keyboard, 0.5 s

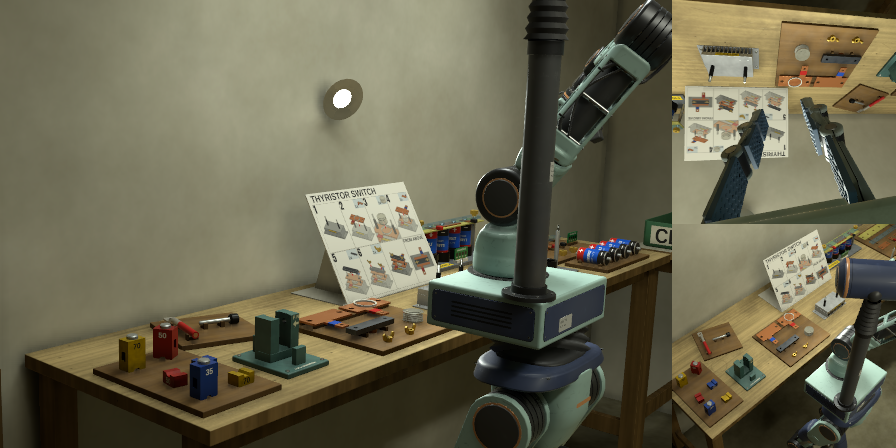R 406 207 1947, -53 80 28, -36 9 -93, 44. Base. Camera 581, 1 17 99, 100 -3 0

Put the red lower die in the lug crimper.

> a76 r4 w27 i3 q16 l13
